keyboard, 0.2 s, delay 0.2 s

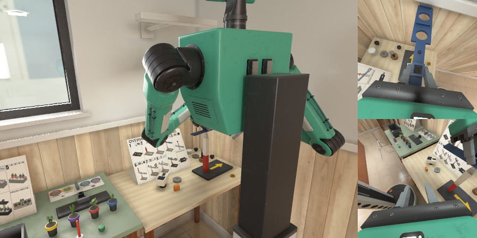R 289 413 1137, -75 64 -16, -22 -1 97, 40. L 165 427 1313, 51 76 41, 63 -1 -78, 32. Base. Camera 766, -1 26 96, 100 3 0

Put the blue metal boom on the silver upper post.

R> s1 L> f8 w1 j1 x32
